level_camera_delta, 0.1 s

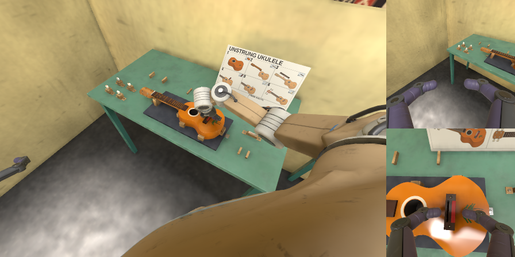R 79 606 515, 19 89 42, 86 7 -51, 36, tips 0 -25 131, 0 28 131. L -500 398 178, -20 47 86, 97 0 22, 47, tips 0 32 130, 0 -31 131. Base. Head -28 54. Camera 686, 0 81 58, 100 0 0

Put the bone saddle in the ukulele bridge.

R499478497500500500496t500500500i500496500 L500500500500500500501t500501501i500500500
